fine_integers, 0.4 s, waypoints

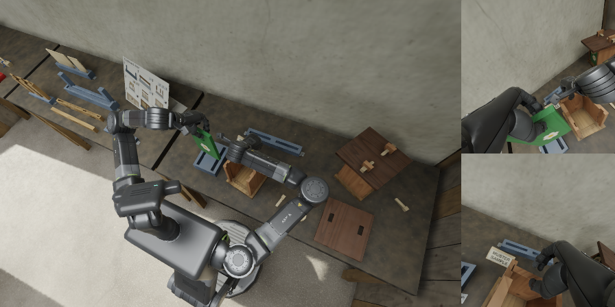R 465 -35 248, 8 13 -99, 97 -23 5, 21, tips 14 26 125, 22 63 126, 6 63 125, -10 42 58, -22 41 52. L 363 104 445, -3 -18 -98, -98 17 0, 8, tips 16 -33 124, 24 -56 126, 6 -56 125, -10 -43 56, -22 -42 51. Base. Camera 5 -315 1251, 35 31 -89, 45 -89 -13
46483,-3452,24825,-24168,-19118,-2168,2145,1391,2639,12472,2160,6253,12587,591,6314,12531,-991,4209,5767,-2161,4086,5219,36265,10371,44457,19255,-22962,1735,843,1565,-3281,12436,2410,-5609,12571,624,-5640,12486,-1002,-4298,5583,-2177,-4161,5110,0,0,0

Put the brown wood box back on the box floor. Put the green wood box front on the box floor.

46075,-10876,27942,-21501,-19562,-3545,2668,1458,2591,12398,2339,6717,12519,591,6704,12495,-997,4055,6350,-2122,4002,5669,35260,1152,44955,19554,-23084,1560,0,1970,-5696,11527,2117,-4316,12058,560,-4536,11896,-1015,-4326,5567,-2137,-4160,5107,10,-5,0
